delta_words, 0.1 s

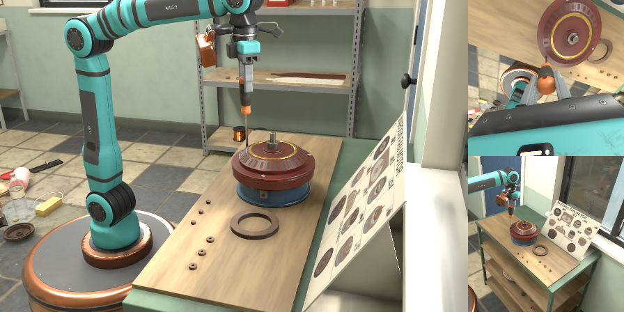R 20 337 1184, 0 100 0, 26 0 -97, 31. Base. Camera 620, -1 41 91, 100 4 0

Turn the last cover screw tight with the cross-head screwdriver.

R up 2 cw 24 close 31 B500500500
